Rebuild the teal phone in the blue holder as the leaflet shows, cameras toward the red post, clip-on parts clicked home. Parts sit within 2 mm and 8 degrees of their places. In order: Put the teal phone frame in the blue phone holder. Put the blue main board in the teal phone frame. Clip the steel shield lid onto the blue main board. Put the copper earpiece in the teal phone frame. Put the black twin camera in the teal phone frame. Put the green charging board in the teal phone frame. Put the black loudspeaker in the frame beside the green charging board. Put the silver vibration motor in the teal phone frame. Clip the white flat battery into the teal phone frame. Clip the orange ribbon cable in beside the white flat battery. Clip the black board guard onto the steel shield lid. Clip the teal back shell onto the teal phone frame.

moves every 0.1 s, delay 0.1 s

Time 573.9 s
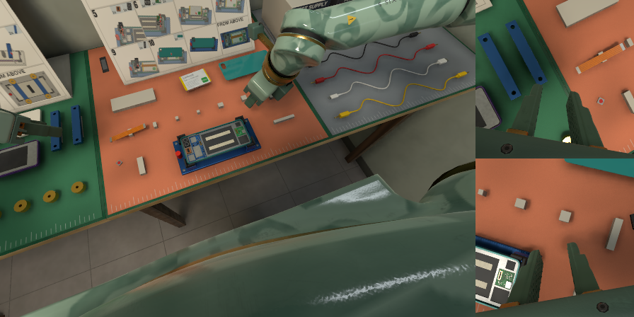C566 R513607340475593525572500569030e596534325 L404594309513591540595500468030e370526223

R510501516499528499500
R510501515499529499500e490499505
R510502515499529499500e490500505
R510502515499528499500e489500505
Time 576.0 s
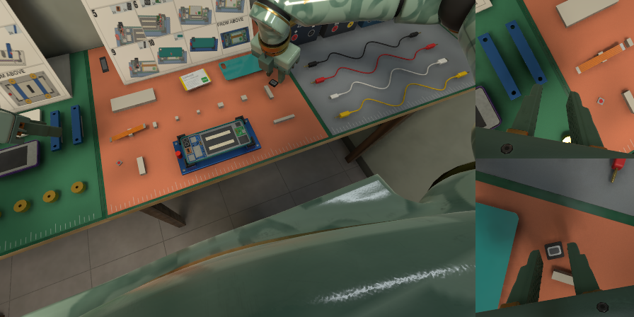C566 R529614365519596522577499436030e584540329 L404594309513591540595500468030e370526223

R501504502
R502504502
R502504503
R502504502
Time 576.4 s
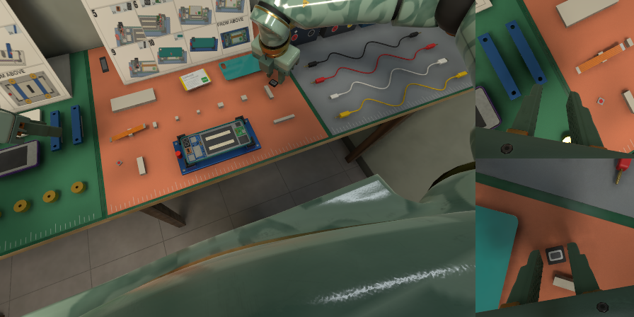C566 R530616367519596522577499436030e584541329 L404594309513591540595500468030e370526223

R501504501
R501504501
R500504500
R500504500
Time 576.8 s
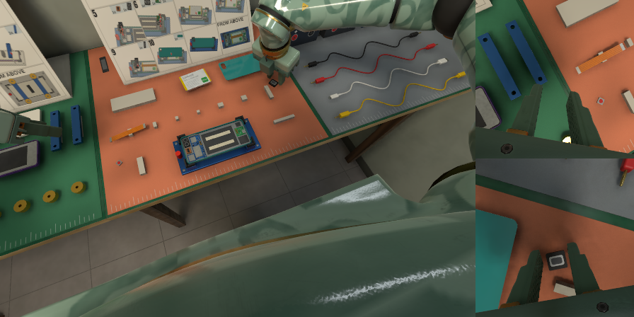C566 R530618368519596522577499436030e584542329 L404594309513591540595500468030e370526223

R500504500
R500504499
R500504499
R500500499
